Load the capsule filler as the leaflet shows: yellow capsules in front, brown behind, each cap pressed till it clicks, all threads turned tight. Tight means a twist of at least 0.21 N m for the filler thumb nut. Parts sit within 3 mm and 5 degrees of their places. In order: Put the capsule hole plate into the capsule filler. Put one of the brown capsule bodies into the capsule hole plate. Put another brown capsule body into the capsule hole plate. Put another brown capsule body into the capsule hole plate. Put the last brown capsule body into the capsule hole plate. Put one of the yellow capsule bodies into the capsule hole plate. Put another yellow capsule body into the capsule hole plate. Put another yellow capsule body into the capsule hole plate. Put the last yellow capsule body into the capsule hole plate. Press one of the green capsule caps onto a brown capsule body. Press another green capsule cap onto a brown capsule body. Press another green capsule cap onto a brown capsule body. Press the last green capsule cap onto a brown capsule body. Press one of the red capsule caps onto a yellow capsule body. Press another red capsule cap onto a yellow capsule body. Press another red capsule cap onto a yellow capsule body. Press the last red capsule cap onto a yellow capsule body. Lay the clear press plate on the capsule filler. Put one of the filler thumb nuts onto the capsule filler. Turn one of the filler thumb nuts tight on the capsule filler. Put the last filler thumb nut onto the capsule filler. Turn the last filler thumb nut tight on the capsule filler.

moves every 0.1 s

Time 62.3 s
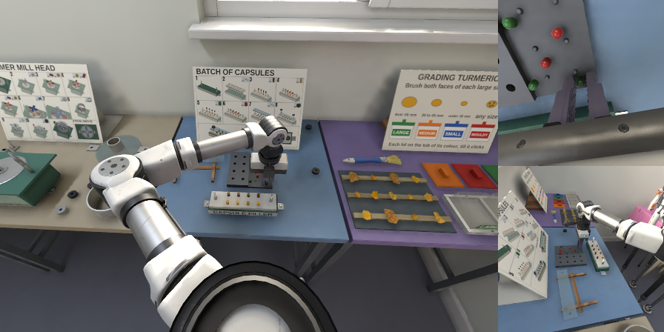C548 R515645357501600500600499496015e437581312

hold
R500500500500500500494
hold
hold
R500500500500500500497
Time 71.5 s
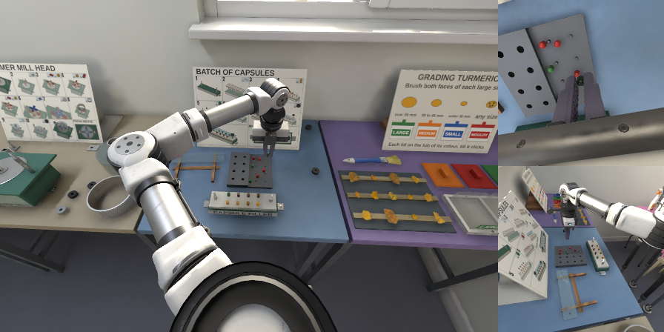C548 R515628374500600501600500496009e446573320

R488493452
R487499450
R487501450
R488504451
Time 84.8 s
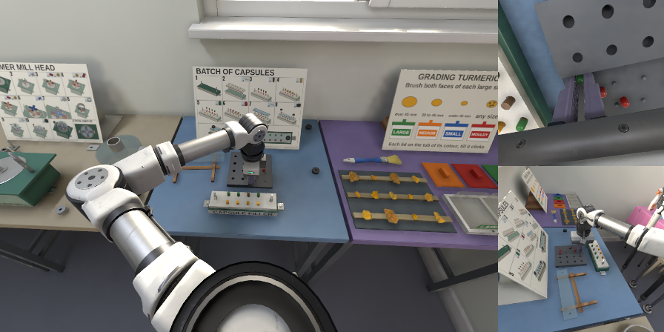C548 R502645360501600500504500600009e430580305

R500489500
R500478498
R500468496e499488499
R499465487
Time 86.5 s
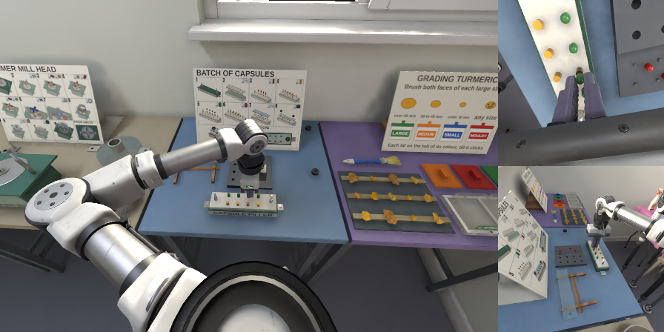C548 R501636341501600500504500600009e423577295

R500507500
hold
R500502500
hold
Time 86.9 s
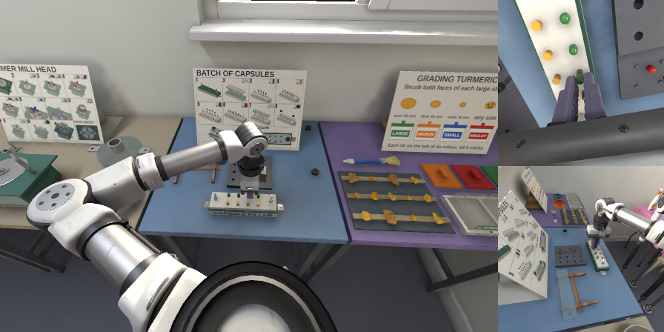C548 R501637341501600501504499600009e423578295

hold
R500499500
R500496500
R500494500
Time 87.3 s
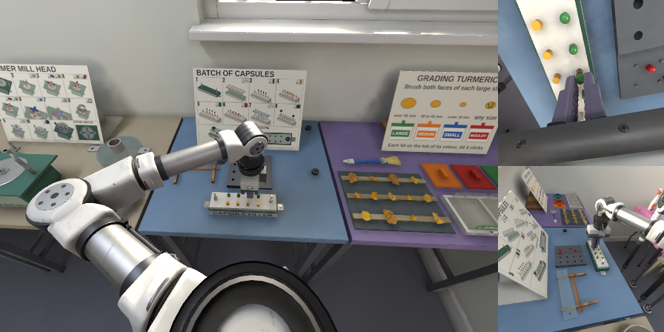C548 R501637341501600500504500600009e423577294

R500494500
R500496500
hold
hold
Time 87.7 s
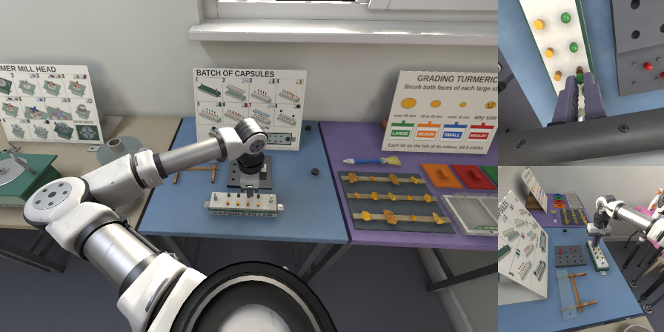C548 R501635341501600500504499600009e423576295

hold
R500503500
R499506500
R499508500
R500508500
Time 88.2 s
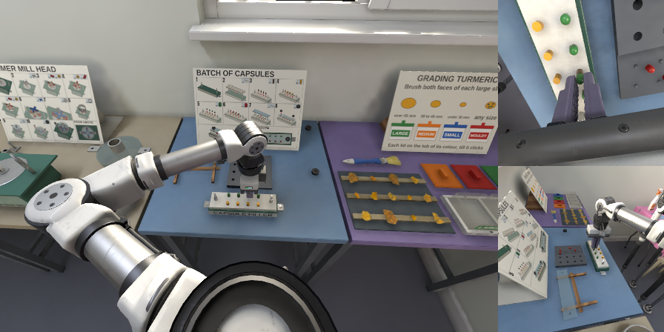C548 R501637341501600500504500600009e423578294

R500505500
hold
hold
R500503500
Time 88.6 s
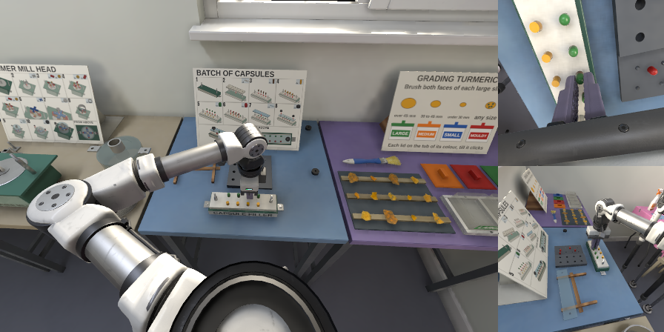C548 R501638341501600501504499600009e423578294

R500506500
R500508500
R500508500
R500509500
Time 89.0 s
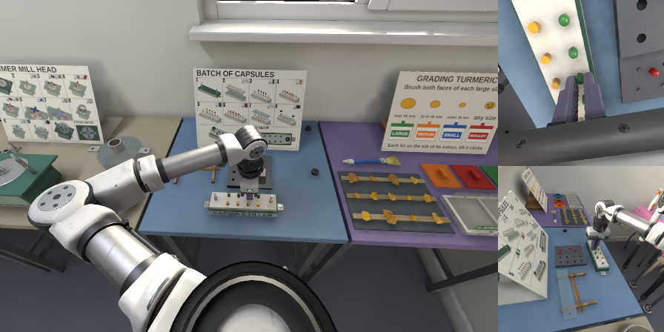C548 R501640341501600501504499600009e423579295

hold
hold
R500504500
R500500500499500500510
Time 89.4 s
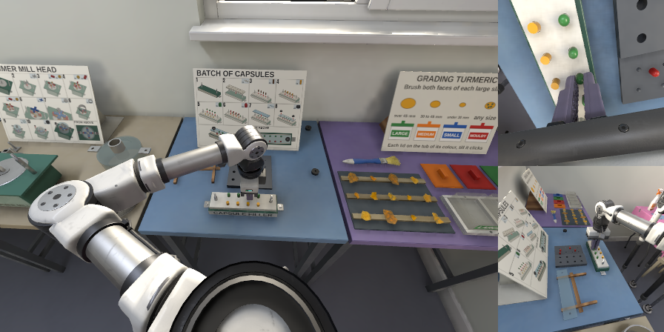C548 R501640341501600501504499600009e423579295

R500500500499500500506
hold
hold
hold
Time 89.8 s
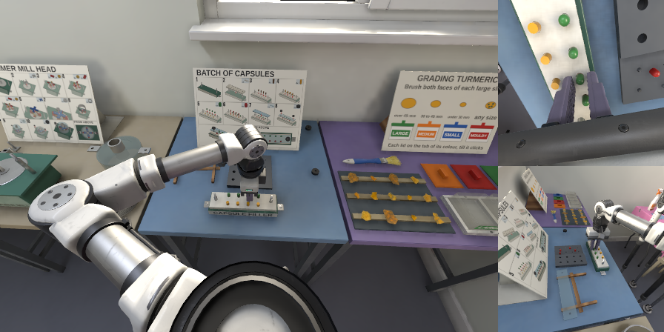C548 R501640341501600500504500600015e423578295

hold
R500499500
R500492500
R501483503
R504478515
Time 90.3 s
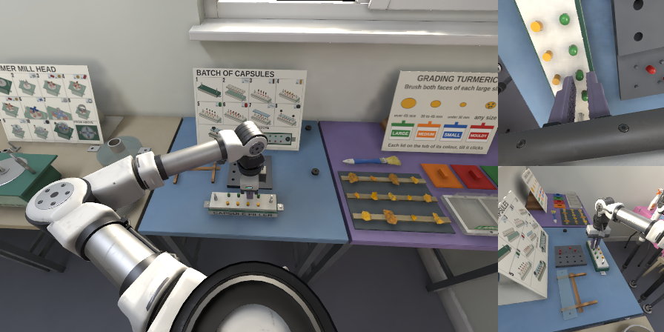C548 R501636341501600500504500600015e423576295

R508478529
R512485541e519495528
R514496546
R512513540
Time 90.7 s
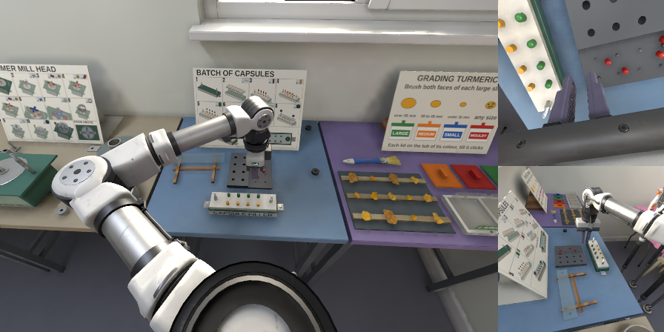C548 R505630357500600499504501600015e431574306

R508526531
R504529517
R502523505
R500513500
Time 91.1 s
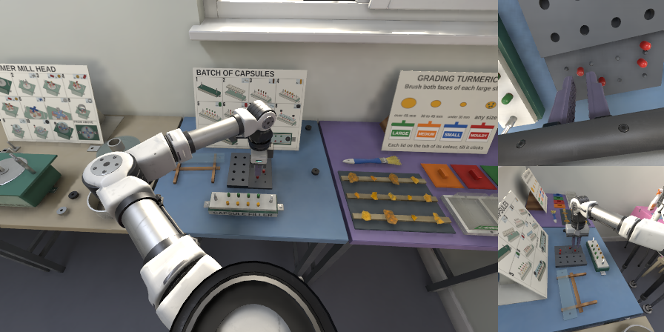C548 R507640366500600499504501600015e436578311

hold
hold
hold
R500505500
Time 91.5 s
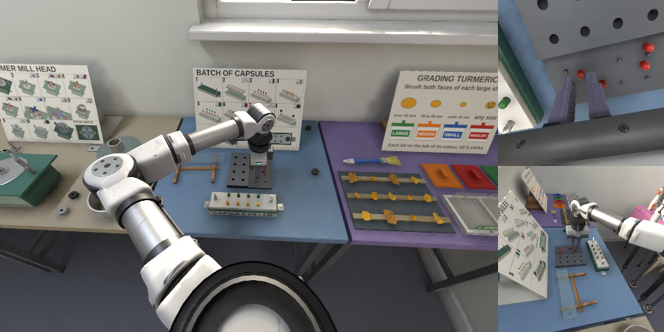C548 R507641366500600500504500600015e436579311

R500510500
R500512500
R500511500
R500507500
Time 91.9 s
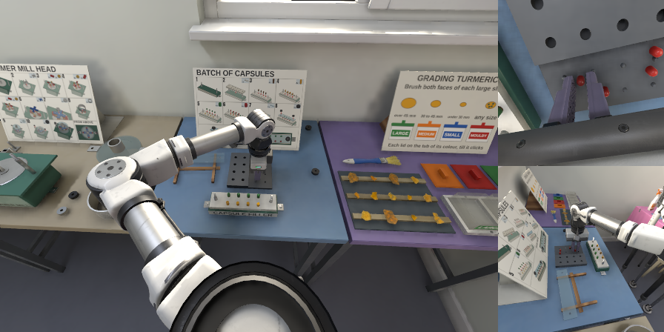C548 R507646366500600500504500600015e436581311

hold
R500500500
R500500500500500500494
hold
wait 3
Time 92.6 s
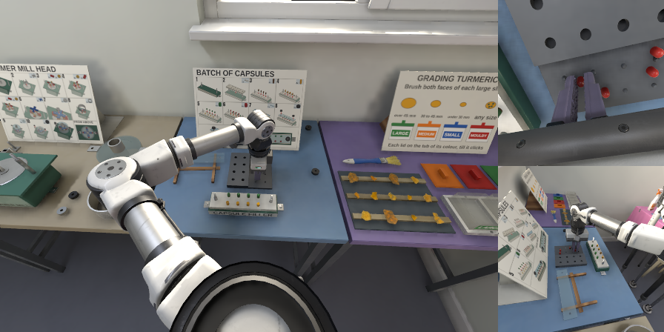C548 R507646366500600500504500600009e436581311

R500500500500500500497
hold
hold
R500495500
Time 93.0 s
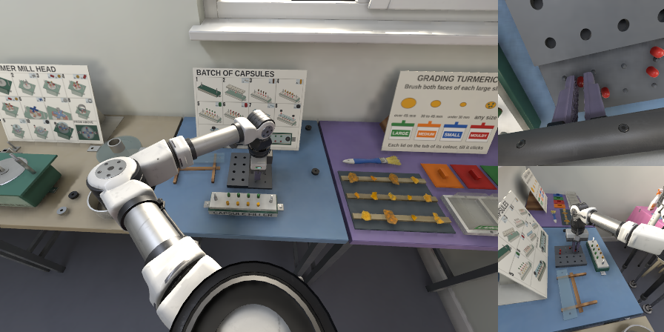C548 R507646366500600500504500600009e436581311

R500486500
R498474497
R494462492
R486462482e485485484
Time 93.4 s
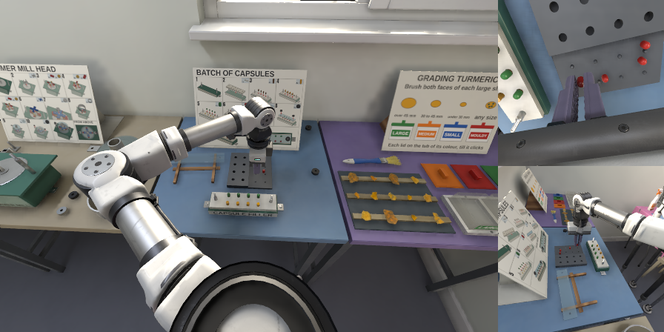C548 R505633363500600500504500600009e434575310

R475474469
R468488460
R466496456
R466502456
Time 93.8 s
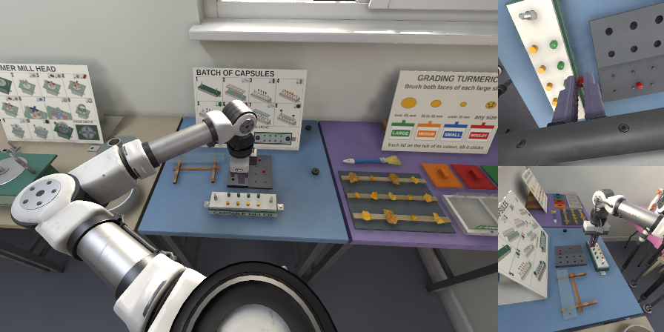C548 R492628346500600501504499600009e422573294

R467507458
R474513467
R485518481
R494516492
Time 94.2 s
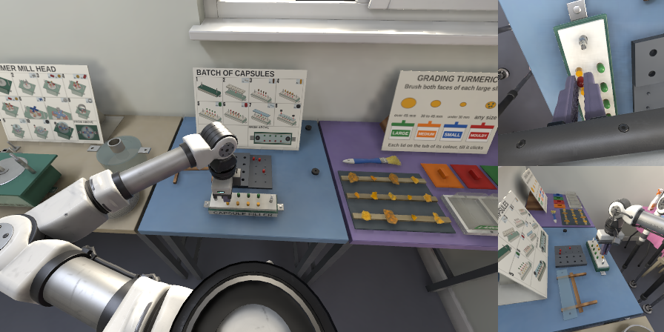C548 R483634334501600500504500600009e415575276

R499509498
hold
R500500500
hold
R500501500
R500503501
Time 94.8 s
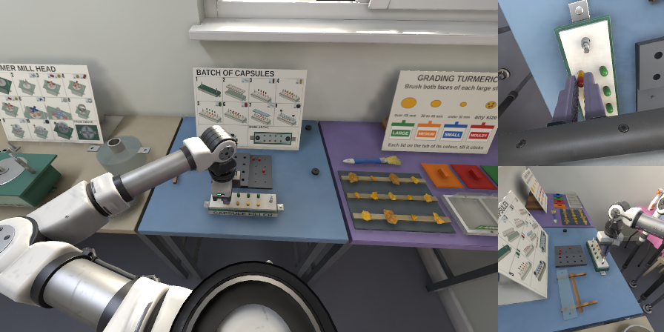C548 R483635334500600500504500600009e415576275

R500506501
R500507500
R500506500
hold
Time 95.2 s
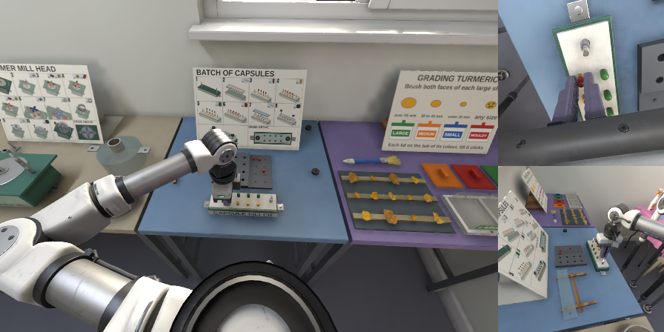C548 R483637334501600500504500600009e415577275

R500501500
hold
hold
R500503500
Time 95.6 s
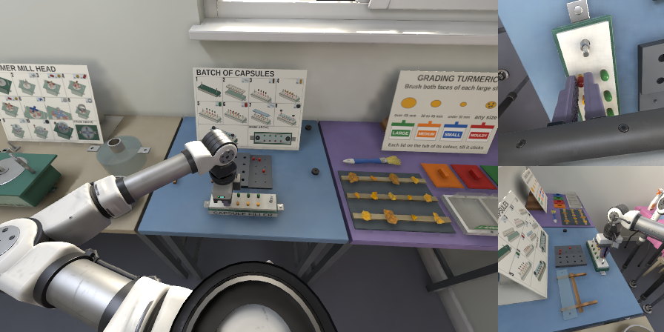C548 R483638334501600500504500600009e415578275

R500507500
R500508500
R500508500
hold
